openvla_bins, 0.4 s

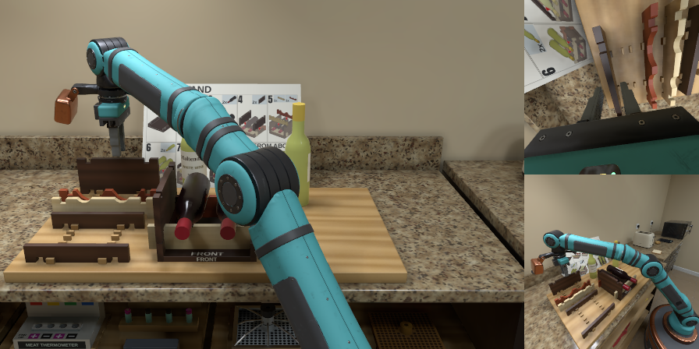R -351 -63 1332, 0 93 36, 0 36 -93, 32. Camera 1450, 0 -93 -36

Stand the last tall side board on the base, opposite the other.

128 159 140 128 128 128 73
